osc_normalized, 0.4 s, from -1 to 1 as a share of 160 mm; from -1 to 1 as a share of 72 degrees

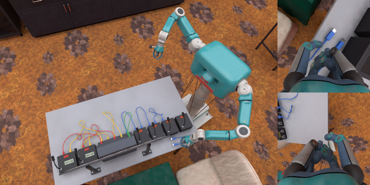R 357 -412 291, 38 18 -91, -82 -38 -42, 0, tips 0 18 96, 11 0 123, 0 -16 66, -12 0 123. L 595 282 51, 45 -20 -87, 79 -36 49, 0, tips 0 -18 95, 12 0 123, 0 16 67, -12 0 123. Base. Camera 1120 361 1659, -28 -37 -88, -82 58 1

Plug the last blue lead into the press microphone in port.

[0.000, 0.000, 0.000, 0.000, 0.000, 0.000, 1.00, 0.000, 0.000, 0.000, 0.000, 0.000, 0.000, 0.000, 0.000, 0.000, 0.000, 0.000, 0.000, 0.082, -0.086, -0.201, 0.000, -0.007, -0.010, 1.00, 0.000, 0.000, 0.000, 0.000, 0.000, 0.000, 0.000, 0.000, 0.000, 0.000, 0.000, 0.000, 0.000, 0.000, 0.000]
